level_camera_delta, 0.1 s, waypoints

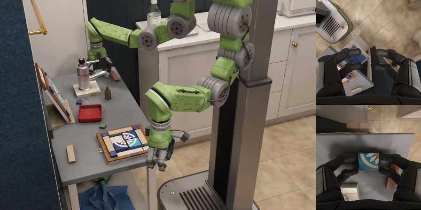R -310 1041 1919, 0 100 0, 93 0 36, 49, tips 18 -33 131, 18 32 130, -18 32 131, -18 -32 130. L 2 910 1066, 0 100 1, -32 1 -95, 30, tips 18 23 130, 18 -23 130, -18 -23 131, -18 23 130. Base. Camera 1049, 0 54 84, 100 1 0

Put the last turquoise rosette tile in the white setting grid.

R500500500500500500492t500505500i500495500m500495500r500505500 L500500500500502500499t500501500i500500500m500500500r500500500 B500500500
